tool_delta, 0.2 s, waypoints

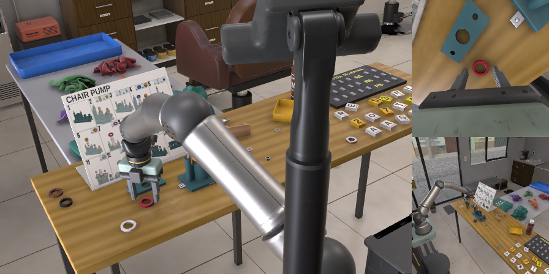R -224 835 1105, 0 100 0, 97 0 -25, 57. Base. Camera 861, -3 51 86, 100 6 0

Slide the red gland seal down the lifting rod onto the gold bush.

R500500512500500500500
